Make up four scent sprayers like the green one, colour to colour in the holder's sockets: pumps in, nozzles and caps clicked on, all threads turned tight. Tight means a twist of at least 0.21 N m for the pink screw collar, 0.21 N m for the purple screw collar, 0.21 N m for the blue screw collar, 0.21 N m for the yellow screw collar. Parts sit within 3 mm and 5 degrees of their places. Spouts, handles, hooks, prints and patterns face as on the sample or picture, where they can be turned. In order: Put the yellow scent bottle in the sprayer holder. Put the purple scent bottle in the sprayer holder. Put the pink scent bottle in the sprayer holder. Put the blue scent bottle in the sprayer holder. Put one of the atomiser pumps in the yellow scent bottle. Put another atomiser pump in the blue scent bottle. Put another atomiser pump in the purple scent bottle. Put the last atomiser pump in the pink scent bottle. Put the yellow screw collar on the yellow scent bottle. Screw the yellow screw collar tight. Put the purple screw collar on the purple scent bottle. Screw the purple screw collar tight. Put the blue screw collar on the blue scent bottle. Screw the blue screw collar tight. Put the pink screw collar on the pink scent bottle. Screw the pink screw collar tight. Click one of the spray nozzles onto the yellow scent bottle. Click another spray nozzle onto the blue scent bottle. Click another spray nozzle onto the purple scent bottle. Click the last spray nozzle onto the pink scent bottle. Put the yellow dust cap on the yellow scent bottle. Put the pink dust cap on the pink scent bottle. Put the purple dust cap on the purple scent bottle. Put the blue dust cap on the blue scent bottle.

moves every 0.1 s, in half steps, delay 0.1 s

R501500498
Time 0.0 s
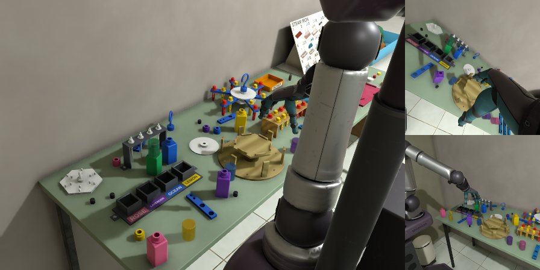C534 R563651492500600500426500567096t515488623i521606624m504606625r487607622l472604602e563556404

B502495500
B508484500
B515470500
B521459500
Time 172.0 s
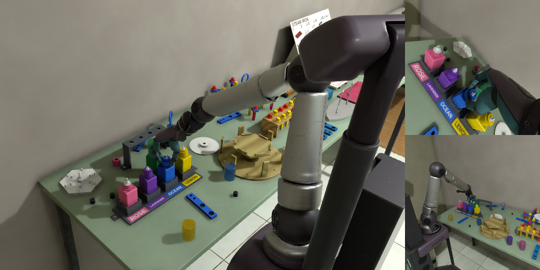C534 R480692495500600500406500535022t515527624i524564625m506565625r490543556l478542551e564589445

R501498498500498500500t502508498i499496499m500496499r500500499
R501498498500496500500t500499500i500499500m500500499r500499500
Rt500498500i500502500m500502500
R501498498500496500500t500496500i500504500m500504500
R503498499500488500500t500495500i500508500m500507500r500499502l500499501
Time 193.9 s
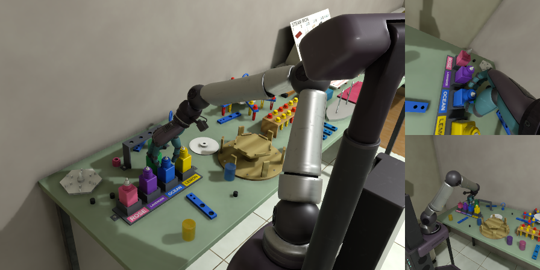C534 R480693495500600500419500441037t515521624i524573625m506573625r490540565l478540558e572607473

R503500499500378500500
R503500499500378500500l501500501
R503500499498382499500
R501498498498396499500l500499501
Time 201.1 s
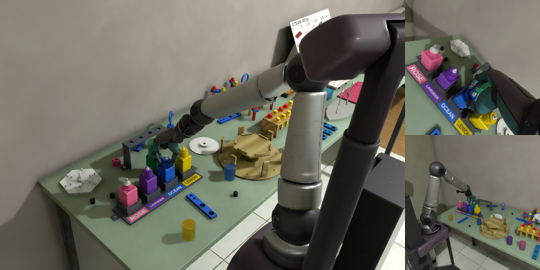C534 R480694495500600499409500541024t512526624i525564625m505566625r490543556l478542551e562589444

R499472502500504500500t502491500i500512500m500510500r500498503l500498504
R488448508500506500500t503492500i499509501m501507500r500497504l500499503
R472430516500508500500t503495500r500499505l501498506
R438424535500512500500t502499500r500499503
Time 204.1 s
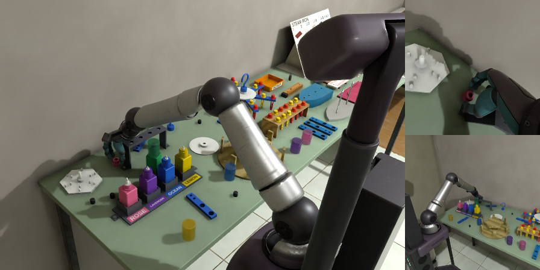C534 R433715521500600500426500568041t515519624i524575626m506575625r490540566l479539559e516615460

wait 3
R503500499
hold
hold
Rt500504500i500494500m500495500
hold
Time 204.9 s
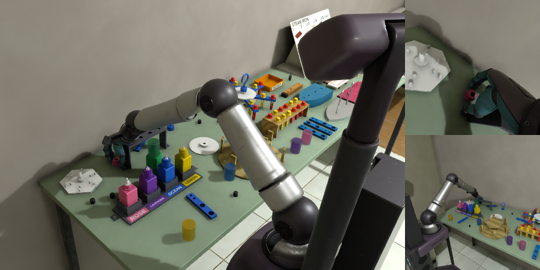C534 R433716521500600500426500568041t515519624i524575626m506575625r490540566l479539559e515616460

Rt500504500i500494500m500495500
Rt500504500i500494500m500495500
Rt500504500i500494500m500495500
Rt500504500i500494500m500495500
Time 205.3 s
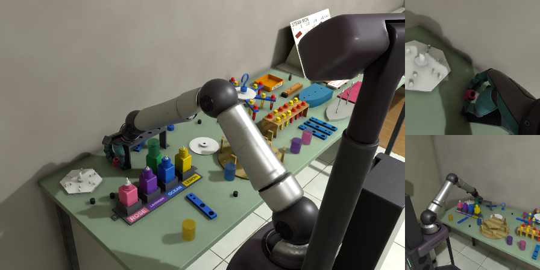C534 R433716521500600499426501568031t515522624i524567626m506568625r490540566l479539559e515616460

Rt500505500i500494500m500495500
Rt500505500i500494500m500495500
Rt500501500i500499500m500495500
Rt500507499i499496499m500498499
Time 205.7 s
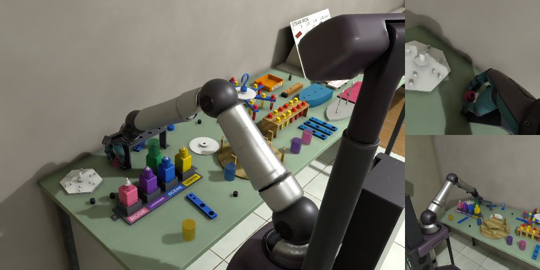C534 R433716521500600499426500568024t515523625i524561626m506563626r490540566l479539559e515616460

Rt501514496i499494497m500496497r500500497l500500498
Rt502520494i499491496m500494496l501500497
R503492499r500500497
R503478499t502519495i498490497m499492497r500500497l501501497
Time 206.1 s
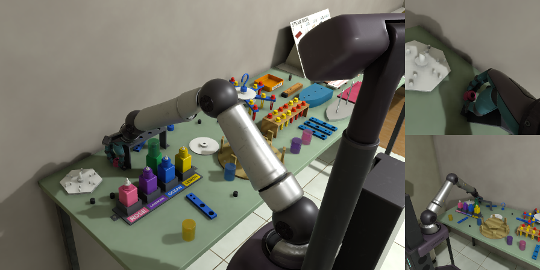C534 R433716521500600499426501568022t515525624i525561625m507564625r490540563l479539557e515616460

R503450499502498501500t501518496r500500497
R504418495502494501500l500500498
R507390488500482500500r500500497l500500498
R511368474499466502500
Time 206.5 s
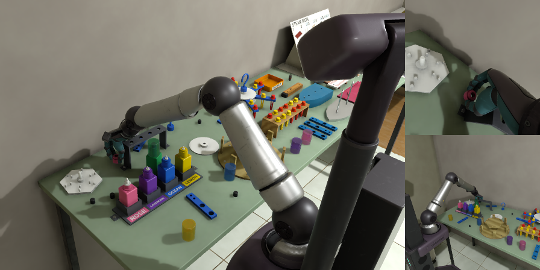C534 R433708520500600500425500566022t515525624i524561626m505563625r490540560l479540555e520611459

R516366461498448499500t502518495r500501497l500501498
R522374446500428500500e606472542
R525394435500412500500
R528414427499400502500r499501499l500501499
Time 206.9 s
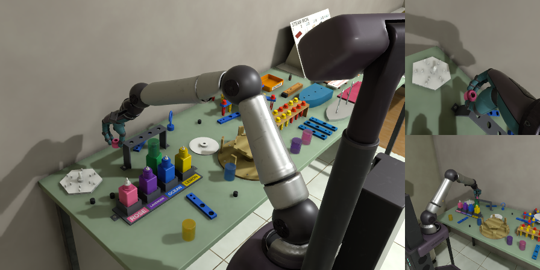C534 R436688514501600500409501541022t514525624i524561626m505563625r491541557l479540552e536605464

R530434422497390501500
R533454416497384501500
R533468414497382501500r500501499l500501499
R534482412497380503500
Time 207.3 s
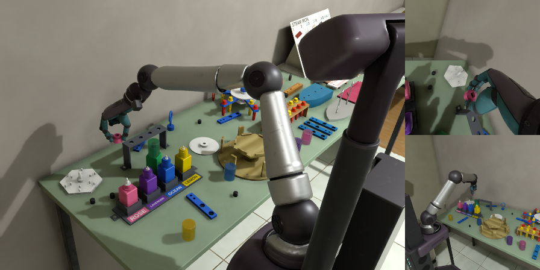C534 R440678501501600501402501483022t514525624i524561626m505563625r490542557l478541552e545609473

R534490412497380501500
R533498414497380501500
R534502412498380499500
R534506412498380499500
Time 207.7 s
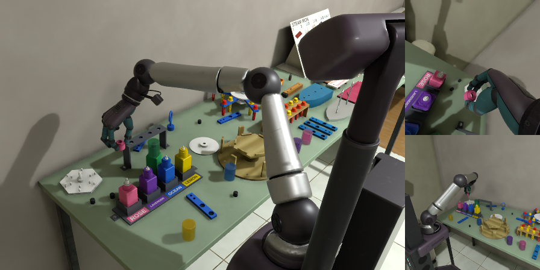C534 R446676486500600501440501420022t514525624i524561626m505563625r490542556l478542551e542617479

R532508414498384499500
R530512417498388499500
R529514425499400497500
R524520436499414497500
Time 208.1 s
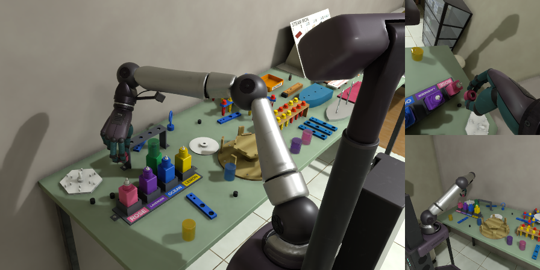C534 R450677474499600501491501400022t514525624i524561626m505563625r490542556l478542551e534622479

R519524454499436497500
R512528470499460497500
R509524484498480499500
R506516492
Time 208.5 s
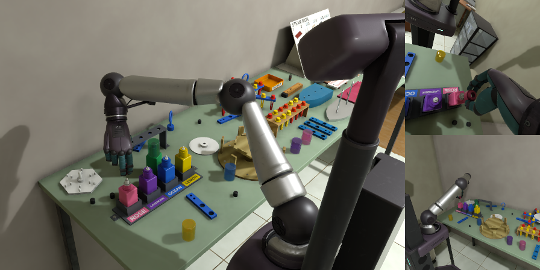C534 R453681467500600500526500403022t514525624i524561626m505563625r490542556l478542551e529624478

hold
hold
R502500501500500500500
hold
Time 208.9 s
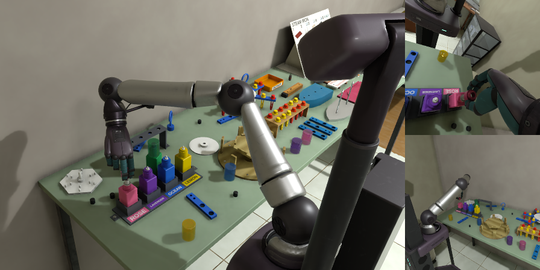C534 R453683466500600500528500404022t514525624i524561626m505563625r490542556l478542551e529625478

hold
hold
R503504499
R504512500
R504526500e501514509
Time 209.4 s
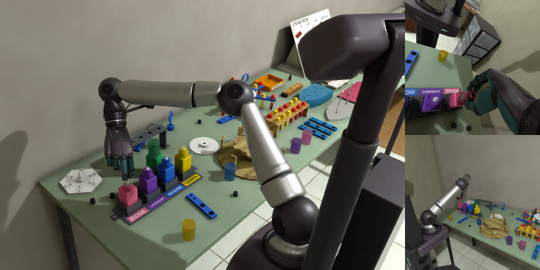C534 R453684466500600500528500404022t514525624i524561626m505563625r490542556l478542551e529625479

R504534500t503518495i498489496e500518511
R504536500e498518510
R503534499e496516509
R503526499
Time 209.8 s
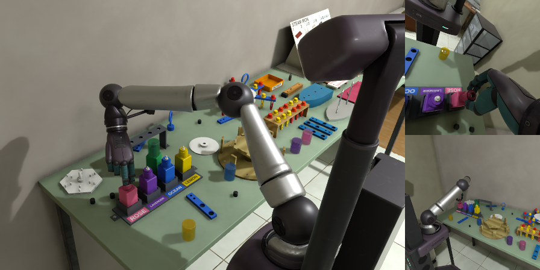C534 R454689466500600500528500404022t515525624i524561625m505563625r490542556l478542551e529627480

R503518499
hold
R504508502i498490497m501494498
hold
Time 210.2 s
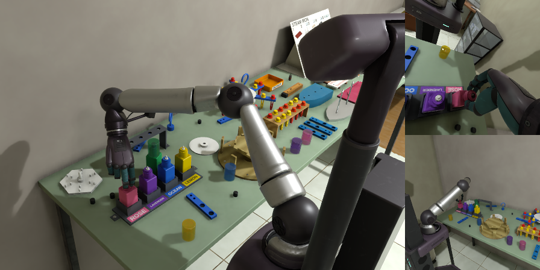C534 R454691466500600500528500404022t515524624i524561625m506563624r490542556l478542551e529628481

hold
R503498499
hold
R500498500502506501500
R499500502500520500500
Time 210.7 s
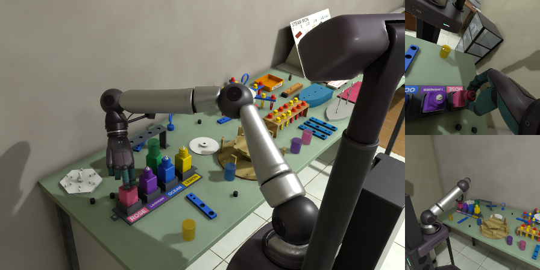C534 R454692466500600500527500404022t515525624i524561626m507563625r490542556l478542551e529628481

R499500502500542500500
R500502500500568500500
R500502500500590500500
R502502501500606500500
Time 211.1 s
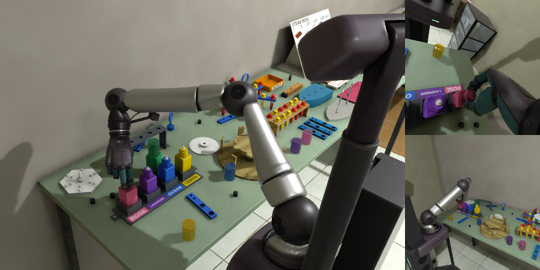C534 R453692466500600500503500400022t515525624i524561626m507563625r490542556l478542551e536624482

R502502501500614500500
R502502501500618500500
R502502501500620500500
R502502501499620502500
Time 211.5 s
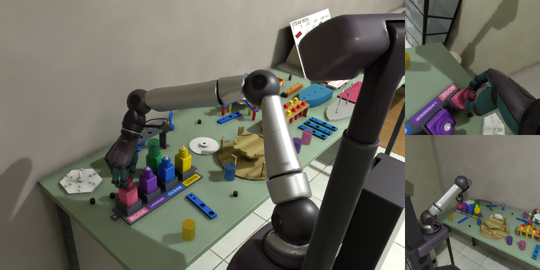C534 R453692466501600500437501422022t515525624i524561626m507563625r490542556l478542551e549612476

R504502502501620503500
R504502502502620501500
R504502502502616501500
R504504502502608501500
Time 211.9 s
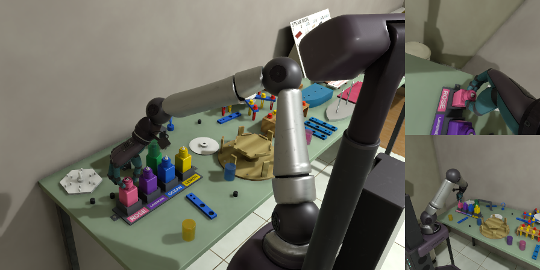C534 R453692466501600500405501470022t514525624i524561626m507564625r490542556l478542551e554597459

R504502502502600501500
R506502500502592501500e459456370
R504500500502584501500
R504502500500578500500e462482400
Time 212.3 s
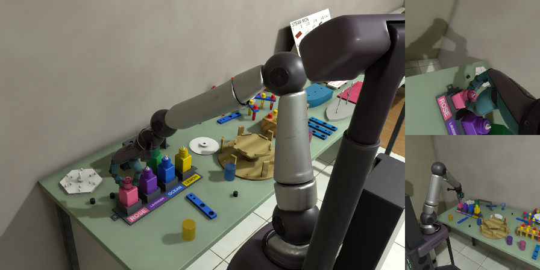C534 R453692466501600500405501530022t515525624i524561626m507564625r490542556l478542551e547588438

R504502500500576500500
R504502500500576500500t504518496m499492498e461496421
R504502500502576501500
R504502500503586499500
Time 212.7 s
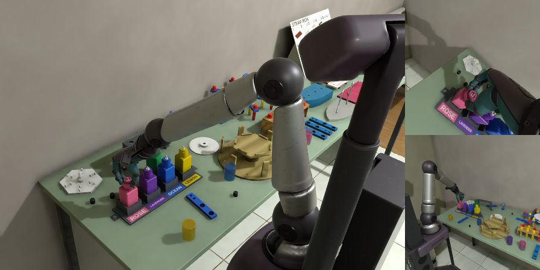C534 R453692466500600498425501566022t515525624i524561626m506564625r490542556l478542551e541587424

R504502502503600499500
R504502502503612497500
R503502499503618497500
R503502499503618497500e417536476
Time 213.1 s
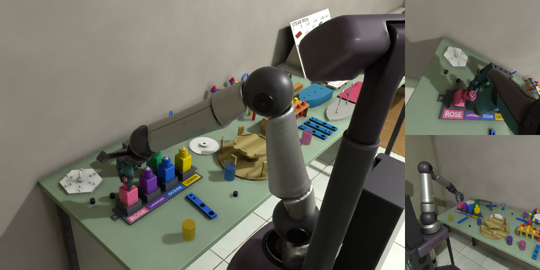C534 R453692467499600498466501594022t515525624i524561626m506563625r490542556l478542551e532590416

R503502497503620499500
R503502497501620498500
R503502497501620498500
R502502496499618497500
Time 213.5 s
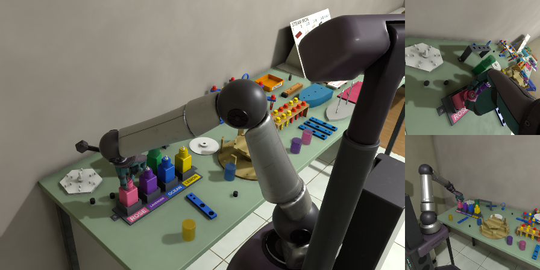C534 R453692467498600500531501595022t515525624i524561626m506563625r490542556l478542551e518597414

R502502494499618497500
R502502494499608497500
R502502494499590497500
R502502496499562497500
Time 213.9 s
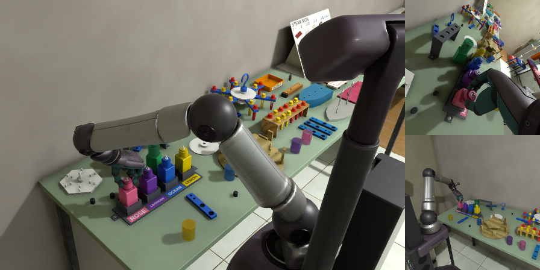C534 R453692467499600500582501558022t515525624i524561626m506563625r490542556l478542551e506606417

hold
R502502496498516499500
hold
hold
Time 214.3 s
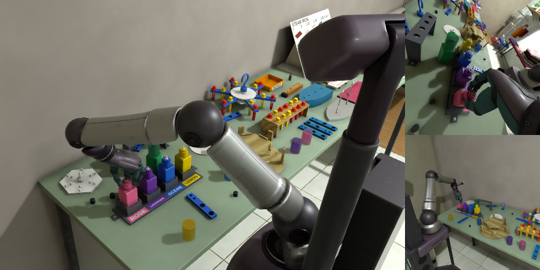C534 R453692467499600500592501539022t515525625i524561626m506563625r490542556l478542551e504608418

hold
R501500498500496500500t502512497i499493498m500495498
Rt500503500i500498500m500499500
Rt500498500i500502500m500502500
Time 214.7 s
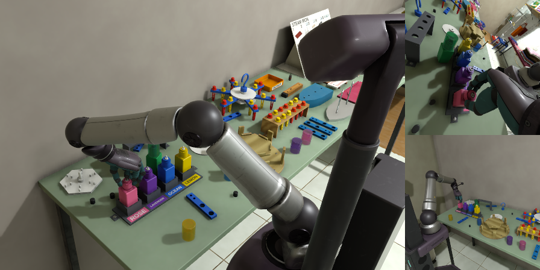C534 R453692467499600501592501540024t515524625i524562626m506564626r490542556l478542551e504608418

R501500498498494499500t500496500i500504500m500503500
R501500498499486497500t500494500i500509500m500508500r500500501l500500501
R501500498501472498500t500494500i500512500m500510500r500500503l500498504
R503500499500448500500t500499500i500508500m500506500r500499503l500499503
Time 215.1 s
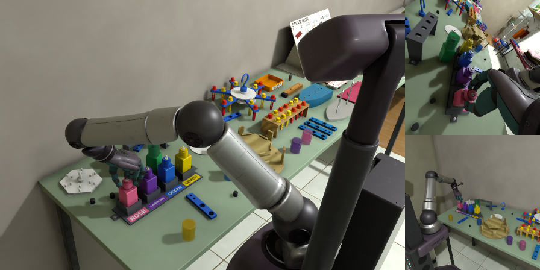C534 R453692467500600500588500548039t515518625i524572626m506573626r490542558l478541553e504608417

R503500497500422500500i500503500r500498507l501498505
R503498497500402500500l500500503
R503498499500390500500r500500504l500500503
R503498499500384500500t500501500r500500502l500500502
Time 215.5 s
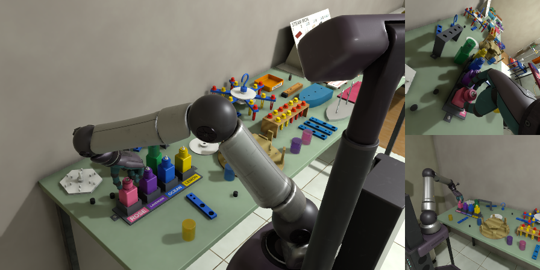C534 R453693467500600500551500586038t515520625i524573626m506573626r490541564l478540557e513600414

R503498499500382500500r500500502
R503498497500382500500
R503498499500382500500l501500501
R503498499499382502500r500500501
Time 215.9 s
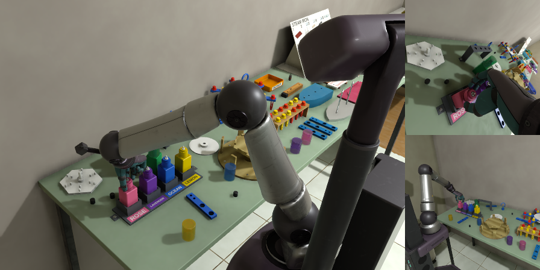C534 R453693467501600499487501599038t515521625i524573626m506573626r490540566l478540558e527592415

R501498498499382502500
R503498497501390503500l500499501
R503498499501398503500
R503498499499408502500
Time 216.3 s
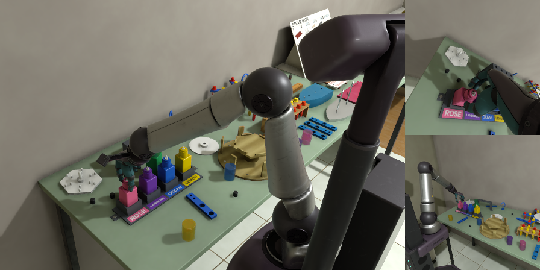C534 R453693466501600499437501578037t515521625i524573626m506573626r490540566l479539559e538588420

R502498501499416502500
R503496503501422503500
R503496503501426503500e543508589
R503496503499424502500e541516599
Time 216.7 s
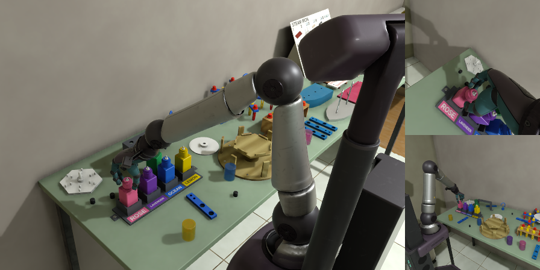C534 R453693466501600500409501542037t515521625i524573626m506573626r490540566l478539560e545588433

R499496502499420502500
R500496500497412501500
R500494500497400503500
R502494501497390503500
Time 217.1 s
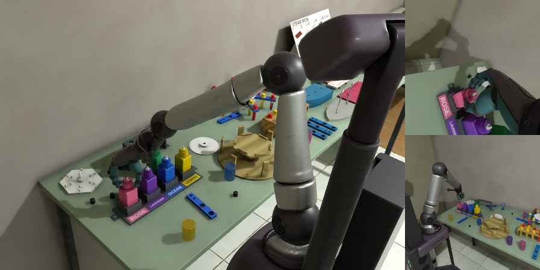C534 R453693466502600500400502496037t515521625i524573626m506573626r490540566l478539560e551593452

R504494502498384504500
R504494502498382504500
R504496502499380502500
R502498501497380501500
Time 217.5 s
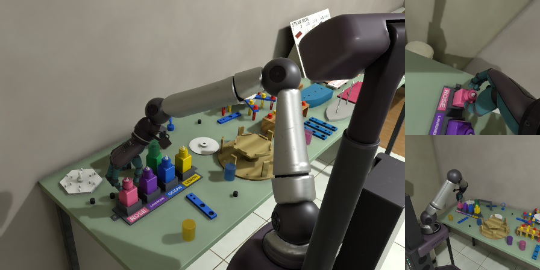C534 R453692466500600501429501430037t515521625i524573626m506573626r490540566l478539560e553608473

R502500501498380499500
R502502501498382499500
R502502501500382500500
R503502499500388500500
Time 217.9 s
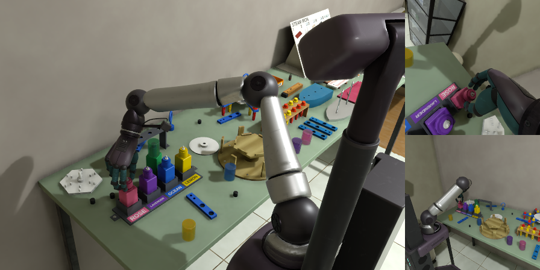C534 R453692467500600500479500402037t515521625i524573626m506573626r490540566l478539560e541622482

R503500499501402498500
R503500499501424498500
R503500499501454498500
hold
